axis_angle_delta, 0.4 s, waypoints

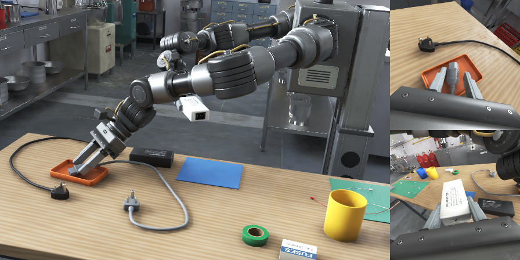R 414 341 151, -49 79 -37, 86 51 -4, 55. L 649 592 30, 59 47 -66, 65 -76 4, 41. Camera 197 1571 555, 15 -92 -36, -98 -18 7

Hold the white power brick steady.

right position: 0.0 0.0 0.1; rotation: 0.95 0.30 0.01 0.2; gripper: 4.5
left position: -0.5 -0.6 2.7; rotation: -0.08 0.06 -0.99 0.5; gripper: 4.7
